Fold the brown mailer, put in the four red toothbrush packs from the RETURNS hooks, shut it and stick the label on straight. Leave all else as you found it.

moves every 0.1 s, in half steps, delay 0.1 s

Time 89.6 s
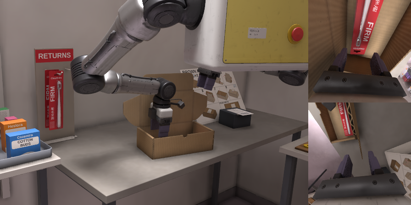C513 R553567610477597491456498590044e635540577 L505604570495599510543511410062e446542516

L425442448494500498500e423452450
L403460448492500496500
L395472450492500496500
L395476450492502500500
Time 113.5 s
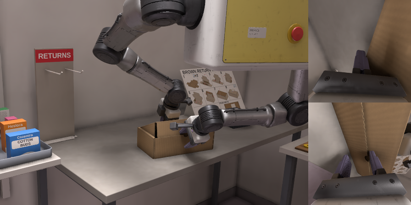C513 R531607555466565568471424558050e626570544 L511606595479588542539547421000e461521541

hold
R530488483 L498504500512498508500
R563476470500500500482 L496502504522498511500
R597474476502500502500e588478498 L498504504526498513500
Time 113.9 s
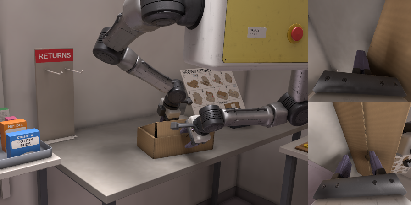C513 R533606554466565568471424558050e628570543 L511605595478587545539550422000e462521541

R610474499506500504500e606462507 L498500502520498510500
R607482543512500506500e610444517 L498480502490498496500
R598492578516498510500e605430524 L502456494460500481500
R588498598518498512500e595424524 L519436464451500475500
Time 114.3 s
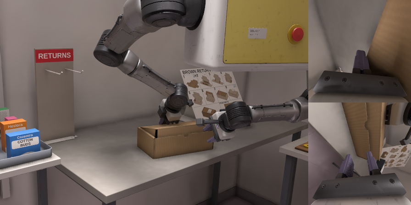C513 R555601554464561570473421555032e650562545 L511604595474583550538556426000e461521541

R586500600518498510500e582426518 L540432425451500475500
R588502592518498510500e572430512 L556452395455500477500e480472498
R590502594518498510500 L555480387460500481500
R588500598518498510500 L550522401468500485500
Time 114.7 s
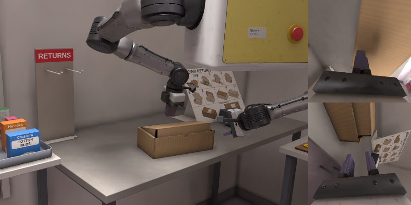C513 R574601575458548577479412543032e668546549 L518591581491598518545520413000e455512542

R588500596518498510500 L538556423476500489500
R588502594518498510500 L523562453
R588502594518498510500e524462503 L510546482496500498500
R588500596518498510500e516468508 L502534496
